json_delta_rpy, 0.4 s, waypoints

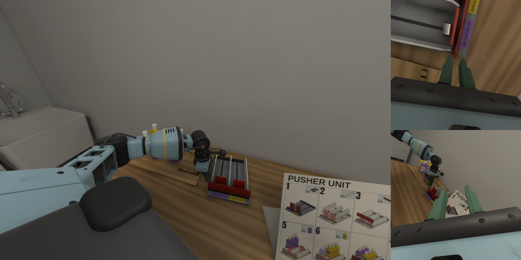R 375 -177 1178, 41 91 1, 65 -30 70, 36. L 500 315 896, 9 -18 -98, -90 -44 -1, 14. Base. Head 41 31. Camera 122 59 1432, 64 56 -52, 66 -75 0

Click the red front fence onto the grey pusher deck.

{"right": {"position": {"x": 0.3, "y": 0.0, "z": 0.3}, "rotation": {"roll": 0.3, "pitch": 0.1, "yaw": -0.1}}, "left": {"position": {"x": 18.0, "y": -50.7, "z": 10.0}, "rotation": {"roll": -5.6, "pitch": -2.5, "yaw": 0.2}, "grip": 0.00}, "base": {"forward": -0.1, "left": 0.1, "turn_left": 0.0}}
